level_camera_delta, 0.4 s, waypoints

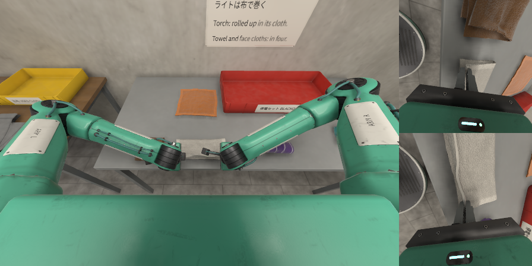R 112 594 276, 0 91 42, 1 -42 91, 3. L -103 596 276, 0 90 43, 0 -43 90, 4. Base. Head 0 55. Camera 626, 0 82 57, 100 0 0

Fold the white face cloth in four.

R500498500500500500547 L500498500501500500544 B500500500
